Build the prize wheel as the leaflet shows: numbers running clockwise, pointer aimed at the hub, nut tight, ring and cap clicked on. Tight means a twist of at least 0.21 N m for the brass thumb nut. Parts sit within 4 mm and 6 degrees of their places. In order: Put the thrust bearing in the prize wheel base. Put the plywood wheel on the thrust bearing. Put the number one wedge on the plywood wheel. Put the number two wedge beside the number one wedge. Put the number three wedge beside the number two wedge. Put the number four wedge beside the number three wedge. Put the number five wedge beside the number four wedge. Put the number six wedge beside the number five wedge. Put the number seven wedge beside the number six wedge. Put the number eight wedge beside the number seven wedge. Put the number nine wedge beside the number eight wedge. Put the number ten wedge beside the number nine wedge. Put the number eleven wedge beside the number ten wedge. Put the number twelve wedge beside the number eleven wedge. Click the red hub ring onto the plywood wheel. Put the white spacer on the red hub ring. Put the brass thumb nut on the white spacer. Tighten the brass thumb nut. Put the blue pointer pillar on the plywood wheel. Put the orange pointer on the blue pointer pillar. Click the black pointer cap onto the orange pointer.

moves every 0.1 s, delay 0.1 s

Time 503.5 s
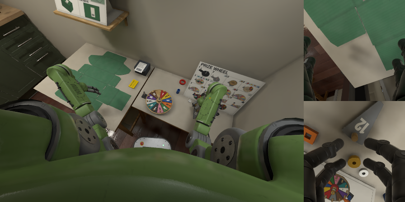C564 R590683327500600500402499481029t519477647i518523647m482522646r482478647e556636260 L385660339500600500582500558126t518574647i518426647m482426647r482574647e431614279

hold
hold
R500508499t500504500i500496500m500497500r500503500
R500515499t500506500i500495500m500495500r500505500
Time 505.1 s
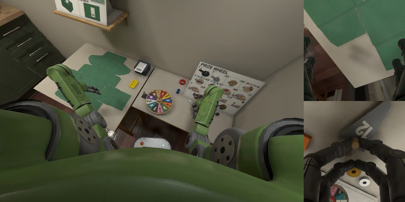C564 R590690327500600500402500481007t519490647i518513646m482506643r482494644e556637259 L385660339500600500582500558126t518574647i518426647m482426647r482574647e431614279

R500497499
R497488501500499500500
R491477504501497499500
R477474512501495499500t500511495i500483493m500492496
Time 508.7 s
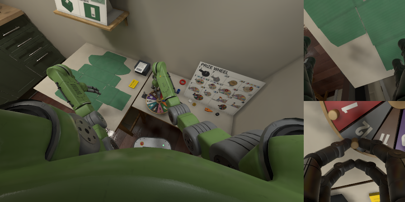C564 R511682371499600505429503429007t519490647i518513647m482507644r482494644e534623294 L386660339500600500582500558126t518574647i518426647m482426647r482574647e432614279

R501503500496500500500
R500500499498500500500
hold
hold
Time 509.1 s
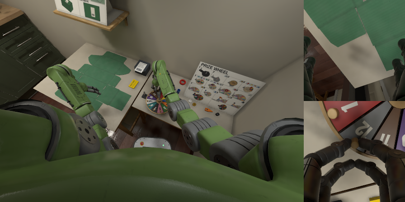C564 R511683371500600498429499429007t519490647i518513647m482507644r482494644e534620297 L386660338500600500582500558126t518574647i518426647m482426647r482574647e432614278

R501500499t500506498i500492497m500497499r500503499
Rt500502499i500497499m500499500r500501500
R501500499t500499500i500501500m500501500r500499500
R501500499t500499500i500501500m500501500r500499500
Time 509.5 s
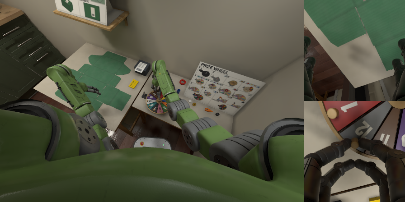C564 R511684371500600498429499429008t519489647i518513647m482507645r482493645e534620298 L386660338500600500582500558126t518574647i518426647m482426647r482574647e432614278

Rt500498500i500502500m500502500r500498500
Rt500498500i500502500m500503500r500497500
Rt500494499i500505499m500507500r500494500
R502492500501501500500t500489499i500510499m500513501r500487501
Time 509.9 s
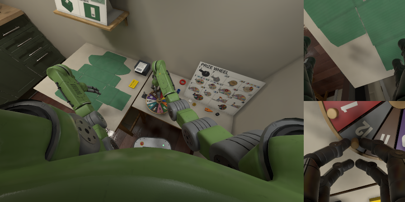C564 R511684371500600498429499429013t519486647i518516647m482510645r482491645e534620298 L386660338500600500582500558126t518574647i518426647m482426647r482574647e432614278

R504481501501504501500t500485500i500514500m500518502r500482502
R516478506502511502500t500484500i500517500m500520501r500479501
R533485512503520503500t500483500i500518500m500520501r500479501
R545493517505526503500t500483500i500518500m500519500r500481500
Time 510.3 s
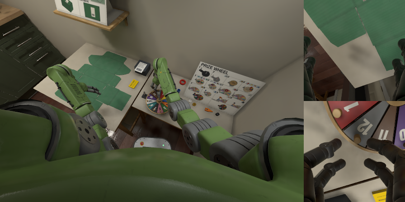C564 R515677373498600501422499437047t519468647i518532647m482530646r482471646e537621298 L386660338500600500582500558126t518574647i518426647m482426647r482574647e432614278

R549500519505528502500t500489500i500511500
R549504520505528502500m500507500
R548504520506528502500
R548504520507528501500
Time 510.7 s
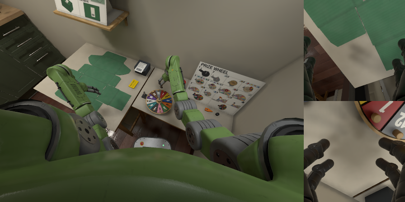C564 R532677380496600508405499468074t519455647i518545647m482545646r482456646e543621299 L386660338500600500582500558126t518574647i518426647m482426647r482574647e431614278

R548504519507528500500
R548504519507528499500
R548504520507528498500
R547505520506528498500
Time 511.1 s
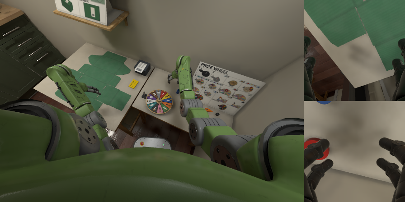C564 R554680390502598518401499513074t519455647i518545647m482545647r482455646e552620302 L385660338500600500582500558126t518574647i518426647m482426647r482574647e431614278

R545506519506527498500
R538508516505523497500
R527511511504516497500
R516508505503509498500
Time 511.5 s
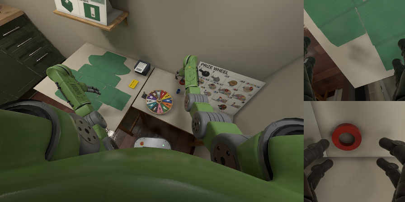C564 R572683398512597523412500547074t519455647i518545647m482545647r482455646e556614307 L385660338500600500582500558126t518574647i518426647m482426647r482574647e431614278

R506504501
hold
hold
hold
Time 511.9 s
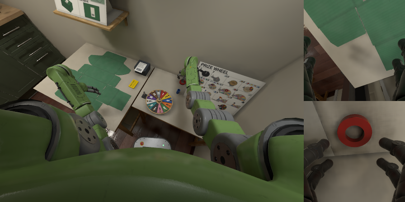C564 R574685399514596524414500551074t519455647i518545647m482545647r482455646e557614308 L385660338500600500582500558126t518574647i518426647m482426647r482574647e431614278

hold
R500507499t500503500i500497500m500497500r500504500
R501515499i500496500m500496500
R500517499t500507500i500490500m500490500r500510500
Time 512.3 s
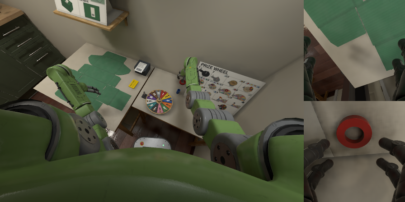C564 R574688399514596524414500551070t519457647i518543647m482543647r482458646e557613309 L385660338500600500582500558126t518574647i518426647m482426647r482574647e431614278

R501513498t500501500i500499500m500499500r500501500
R500507498t500501500i500501500m500501500
Rt500499500i500502500m500502500r500497500
Ri500502500
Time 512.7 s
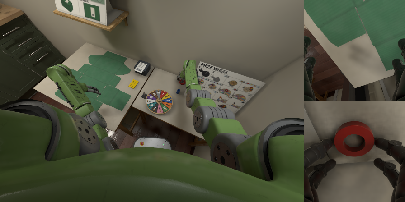C564 R574691399514596524414500551064t519459647i518539646m482541647r482459646e557612310 L385660338500600500582500558126t518574647i518426647m482426647r482574647e431614279

Ri500503500
Rt500503500i500498501m500497500r500503500
Rt500508500i500492501m500492500r500509500
Rt500512500i500489501m500488500r500512500
R501502498t500503500i500494500m500495500r500504500
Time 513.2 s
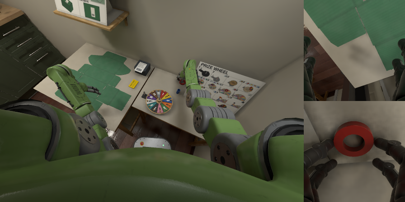C564 R574691400514596524414500551055t519466647i518537647m482534647r482466646e557612310 L386660339500600500582500558126t518574647i518426647m482426647r482574647e431614279

Rt500507498i500485497m500489498r500510498
Rt500512497i500478495m500484496r500516496
Rt500514496i500477494m500483495r500517495
Rt500517496i500475494m500486496r500514496
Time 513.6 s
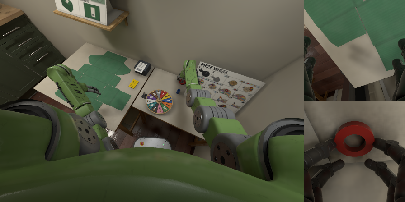C564 R574691400514596524414500551052t519467646i518535646m482518643r482481643e557612310 L386660339500600500582500558126t518574647i518426647m482426647r482574647e431614279

Rt500517496r500508498
Rm500497500r500503500
hold
hold
R497492494t500515497i500477496m500502501r500498501
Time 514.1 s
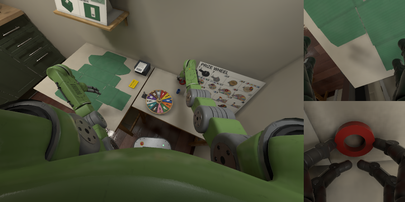C564 R574691400514596524414500551051t519467646i518535646m482512642r482488642e557612310 L386660338500600500582500558126t518574647i518426647m482426647r482574647e431614279

R491481489
R480474480t500514497i500478496m500503501r500497501
R471474471i500479496
R465477466i500480496m500502501r500498501
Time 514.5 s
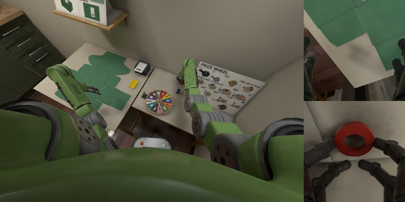C564 R568684394514596524414500551051t519467646i518534647m482514643r482486643e553622299 L385660338500600500582500558126t518574647i518426647m482426647r482574647e431614278

R464478466t500513497m500502500
R463479466m500501500
R463479466
R464480467
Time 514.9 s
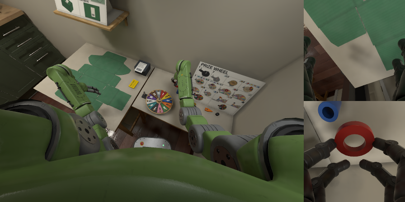C564 R554675380515596525414500551052t519467646i518534647m482516643r482485643e547629287 L386660339500600500582500558126t518574647i518426647m482426647r482574647e431614279

R464479466t500514497i500478495m500499499r500501499
R464479466
R463479465
R463479466
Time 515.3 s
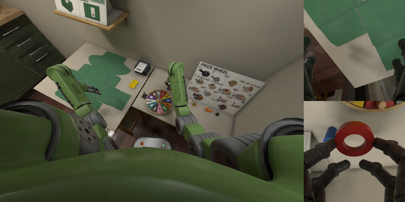C564 R539667367515596525414500551051t519467646i518534647m482515642r482486643e542632278 L386660339500600500582500558126t518574647i518426647m482426647r482574647e431614279

R463480466
R463486465t500515497i500477494m500499500r500501500
R464496466
R472515474
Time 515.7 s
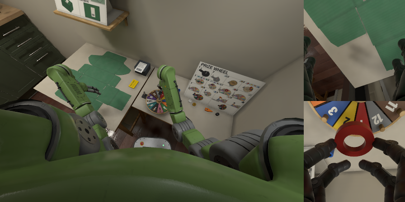C564 R523660353515596525414500551051t519467647i518534647m482514642r482486642e539632271 L386660339500600500582500558126t518574647i518426647m482426647r482574647e431614279

R483532483i500478495
R493536492499500501500
R498529496t500514497i500479495m500501501r500499501
R500516498
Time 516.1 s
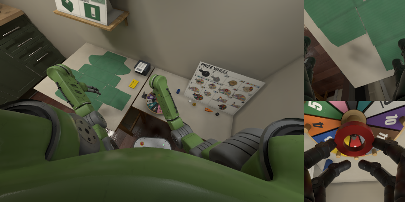C564 R517672348515596524414501551051t519467647i518534647m482514642r482487642e539636266 L386660339500600500582500558126t518574647i518426647m482426647r482574647e432614279

Rm500502500r500498500
R501499499i500480495m500501500
R501499499t500513497i500480496m500501500r500499500
Rt500514497i500479495m500499500
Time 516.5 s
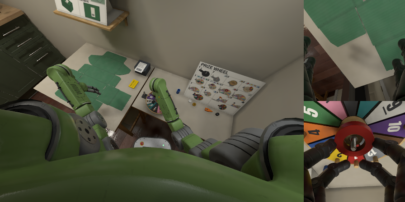C564 R517675347514596524414500551051t519467647i518534647m482515643r482485643e540636266 L386660339500600500582500558126t518574647i518426647m482426647r482574647e432614279

R502500500501500500500t500516497i500477495m500498500r500502500
R502501500
R502502499
R502503499t500514497i500478495m500501500r500499500
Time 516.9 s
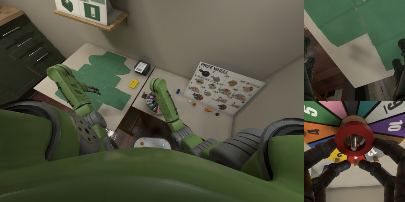C564 R517675348514596524414500551051t519467647i518534647m482514643r482486643e540637265 L386660339500600500582500558126t518574647i518426647m482426647r482574647e431614279

R501506499t500513497i500480495m500503500r500497500
R501509499t500512497i500482496m500504501r500496501
R501511499m500504501
R501512499t500513497i500480495m500501500r500500501
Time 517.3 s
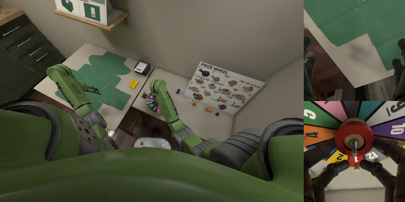C564 R517678347514596524414500551052t519467647i518534647m482516643r482483643e540637265 L386660339500600500582500558126t518574647i518426647m482426647r482574647e432614279

R501512499t500515497i500478495m500497499r500503499
R500510499t500516496i500476494m500495498r500505498
R500505499m500496499
Ri500478495r500501500
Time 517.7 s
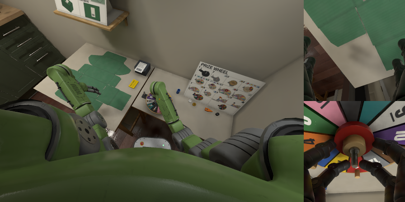C564 R517683348514596525414500551051t519467647i518534647m482514642r482487642e541638264 L386660339500600500582500558126t518574647i518426647m482426647r482574647e431614279

Rt500515497m500500501
R501503499
Rt500511498i500484497m500501500r500499500
R501501499t500504500i500495500r500500499
R501500499t500499500i500501500m500500499r500500499
Rt500499500i500501500m500501500r500499500
Rt500499500i500502500m500502500r500498501
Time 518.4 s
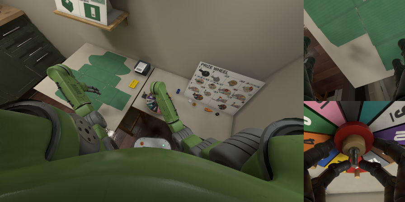C564 R517682348514596524414500551055t519464647i518535647m482514642r482486642e541638264 L386660339500600500582500558126t518574647i518426647m482426647r482574647e431614279

Rt500498500i500502500m500503500r500497501
R501499499t500495500i500506500m500509502r500491502
R501491499t500488499i500513500m500522503r500477503
R501484499t500487499i500517499m500526503r500474503
R501486499t500494500i500509500m500520502r500480502
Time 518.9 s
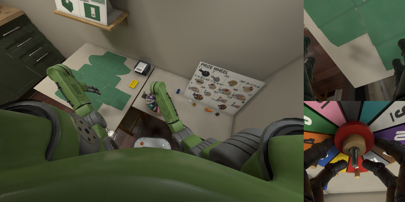C564 R517681348514596524414500551067t519458647i518541647m482524644r482476644e541638264 L386660339500600500582500558126t518574647i518426647m482426647r482574647e431614279

Rt500501500i500501500m500511501r500489501
Ri500495500
Rm500503500r500497500
Rm500502500
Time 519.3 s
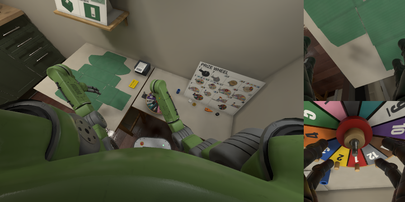C564 R517678347514596524414500551078t519454646i518547646m482544646r482456647e540637265 L386660339500600500582500558126t518574647i518426647m482426647r482574647e432614279

Rt500496501i500503501m500505501r500495501
Rt500488502i500513502m500514502r500486502
Rt500478501i500522501m500523501r500478501
Rt500480500i500522499m500523499r500477499
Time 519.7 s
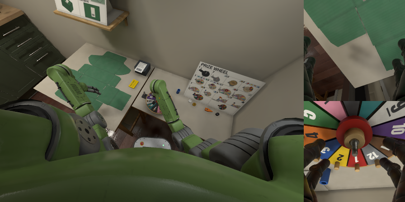C564 R517678347514596524414500551102t519441648i518559648m482559648r482441649e540637265 L386660339500600500582500558126t518574647i518426647m482426647r482574647e431614279

Rt500486498i500515498m500515498
Rt500493499
hold
hold
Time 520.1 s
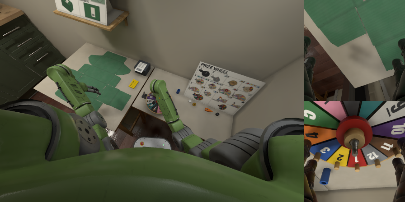C564 R517678347514596524414500551126t519426647i518573647m482573647r482427647e540637265 L386660339500600500582500558126t518574647i518426647m482426647r482574647e431614279

R502488499500493500500t500506500i500497500m500497500r500502500
R505478498499484500500t500512500i500491500m500491500r500508500
R514476496498472501500t500511500i500488500m500488500r500511500
R523482495497464501500t500509500i500489500m500489500r500510500
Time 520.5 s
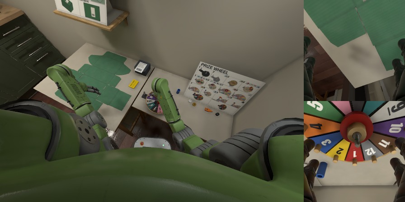C564 R519671347508596526405500531112t519437647i518565647m482564647r482434647e542637264 L386660339500600500582500558126t518574647i518426647m482426647r482574647e432614279

R530491494497460500500t500506500i500489500m500489500r500510500
R532498494497459500500t500505500i500489500m500489500r500510500
R532504494497458499500t500505500i500489500m500489500r500510500
R531506495497459499500t500506499i500489499m500489498r500510499
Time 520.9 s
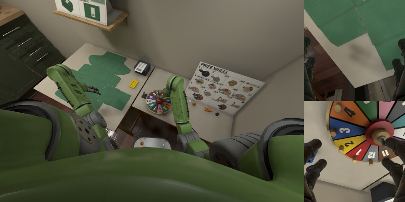C564 R531670345494597522404500473091t519444647i518551647m482551647r482447647e547636260 L385660339500600500582500558126t518574647i518426647m482426647r482574647e431614279

R531508494497459498500t500507499i500489494m500488494r500510498
R531508495498459498500t500508499i500488489m500488488r500511493
R531509494498458497500t500508498i500487485m500488486r500513487
R531509494498458497500t500509495i500496493m500496493r500512486
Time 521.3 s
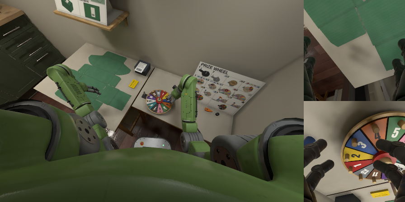C564 R543673342486598512435500424064t519454646i518535636m482534635r482462640e550635261 L386660339500600500582500558126t518574647i518426647m482426647r482574647e431614279

R530508494499459497500t500509492i500496495m500496495r500504493
R530508494499459497500t500510489m500498498r500503496
R530508494500459496500t500509493i500498499m500498499r500501500
R530508495500458496500t500505501i500494497m500494498r500507497
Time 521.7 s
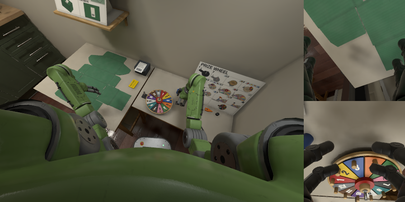C564 R556677340485599501488500401048t519467635i518531631m482531631r482469632e552632265 L385660339500600500582500558126t518574647i518426647m482426647r482574647e431614279

R530508494501458496500t500498500i500499499m500500499r500501499
R529508494501458496500t500500495m500501500
R529508493502459496500t500501496i500500501m500501500r500500499
R530508494502459497500t500503499i500495498m500494498r500506498e505499501
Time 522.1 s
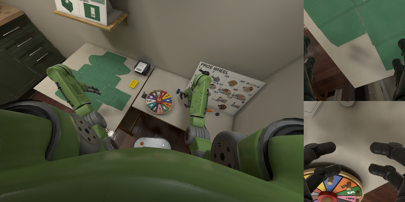C564 R566680338491599496540500408046t519468633i518529630m482530630r482471630e554630266 L385660339500600500582500558126t518574647i518426647m482426647r482574647e431614279

R530508494502459497500t500501498i500501500m500501500r500499500e504501500
R529509494502459497500t500501498r500497501
R529509493503459498500
R528511493503459498500
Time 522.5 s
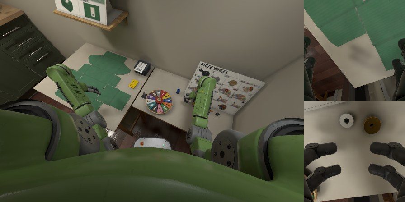C564 R580684335497600495588500452044t519470631i518530630m482530630r482470630e556629266 L385659339500600500582500558126t518574647i518426647m482426647r482574647e431614279

R524513494503465499500
R519514495502473499500
R511509497502485499500
hold
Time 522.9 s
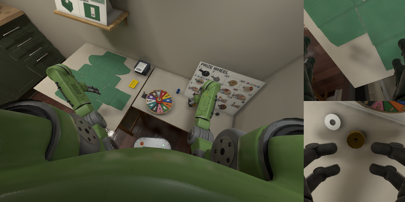C564 R588689334499600497599500489044t519470631i518530630m482530630r482470630e557629265 L385659339500600500582500558126t518574647i518426647m482426647r482574647e431614279

hold
R500499499500500500500
hold
hold
R501508499t500504500i500498500m500498500r500503500
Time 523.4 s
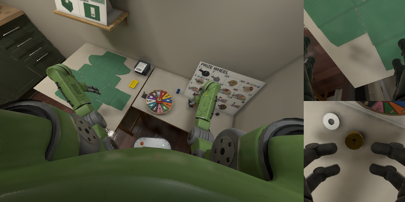C564 R588689334500600498600500491044t519470631i518530630m482530630r482470630e557629264 L385659339500600500582500558126t518574647i518426647m482426647r482574647e431614279

R501516498t500502500r500502500
R500518498t500504499i500494499m500494499r500506499
R500513499t500502500i500497500m500497500r500503500
R500507499t500502499i500496499m500496499r500504499
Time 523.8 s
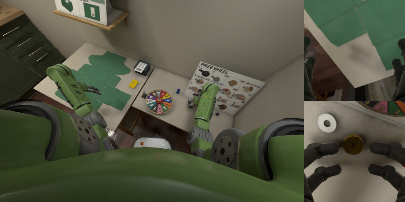C564 R588695333500600498600500490039t519473630i518528630m482528630r482472630e557631264 L385659339500600500582500558126t518574647i518426647m482426647r482574647e431614279

Rt500500501i500500501m500500501r500500501
Rt500500499i500497500m500497500r500503500
Rt500500501i500501501m500501501r500499501
Rt500502500i500498500m500498500r500502500
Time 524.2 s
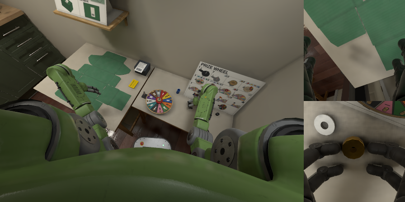C564 R588696333500600498600500490034t519474630i518524630m482525630r482476630e557631264 L385659339500600500582500558126t518574647i518426647m482426647r482574647e431614279

Rt500508500i500493500m500493500r500507500
Rt500506500i500495500m500495500r500505500
Rt500501499i500497499m500497499r500503499
Rt500502497i500494496m500496497r500504497
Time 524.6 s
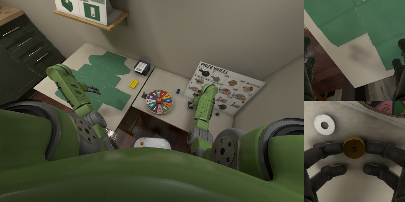C564 R588696333500600498600500490027t519479631i518521631m482520630r482480630e557631264 L385659339500600500582500558126t518574647i518426647m482426647r482574647e431614279

Rt500504497i500491495m500493496r500507496
Rt500505498
Rt500507498i500490497m500494498r500506498
Rt500508497i500490497m500496499r500505499
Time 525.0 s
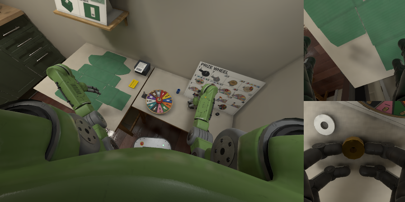C564 R588696333500600498600500490025t519479630i518519629m482513626r482487626e557631264 L385659339500600500582500558126t518574647i518426647m482426647r482574647e431614279

Rt500509497i500490497m500496500
Ri500489496
hold
hold
hold
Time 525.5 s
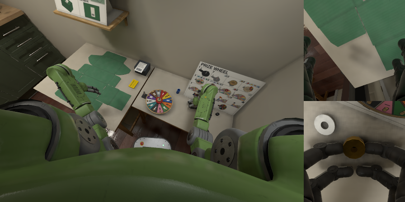C564 R588696333500600498600500490024t519480630i518520630m482509626r482491626e557631264 L385659339500600500582500558126t518574647i518426647m482426647r482574647e431614279

R499492497
R497486492
R492489482
R488498474
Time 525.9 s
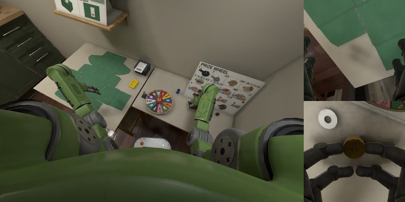C564 R587693330500600498600500490024t519480631i518520630m482509626r482491626e556631260 L385659339500600500582500558126t518574647i518426647m482426647r482574647e431614279

R490507476
R494511484
R497509493
hold
